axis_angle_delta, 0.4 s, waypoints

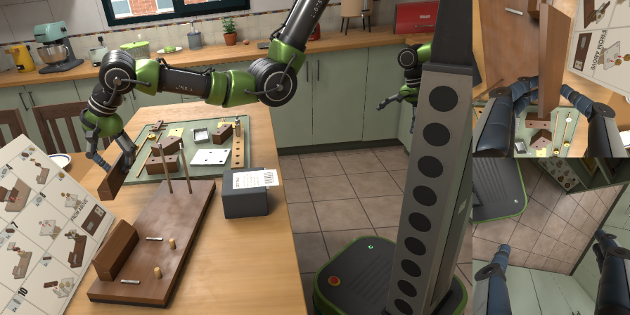R 149 -222 856, 42 -2 -91, 91 -4 42, 126, tips 0 -75 146, 12 74 147, -12 74 147. L 336 769 1020, 0 0 -100, 66 75 0, 24, tips 0 21 144, 12 -20 146, -12 -20 146. Base. Camera -414 949 1386, 72 -51 -47, -63 -77 -11

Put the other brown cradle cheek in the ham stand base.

right position: 0.1 0.0 0.0; index: 0.0 0.0 0.0; middle: 0.0 0.0 0.0
left position: 0.1 0.0 0.0; rotation: 0.17 0.99 -0.03 0.2; gripper: 0.9; thumb: 0.0 -2.0 -0.8; index: 0.0 1.9 -0.7; middle: 0.0 1.7 -0.6
base: -5.7 3.4 0.0
